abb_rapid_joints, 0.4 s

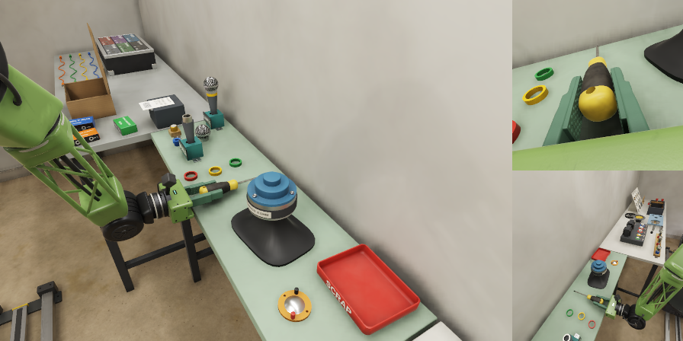R joints -15 61 96 -123 74 -19, 1064 67 27, 78 -63 -6, -63 -78 0, 33. Torso joints 578. Base. Camera 504 -286 530, 75 33 -57, 39 -92 -2
MoveAbsJ [-15.0,61.3,96.4,-122.9,74.1,-18.8], vmax, fine, tool0;
g_MoveTo 32.6;
Set_torso [578.3];
Set_base [0.0,0.0,0.0];

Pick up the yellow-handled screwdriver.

MoveAbsJ [-17.3,58.7,88.6,-106.5,73.6,-11.1], vmax, fine, tool0;
g_MoveTo 0.0;
Set_base [0.0,-0.1,0.0];
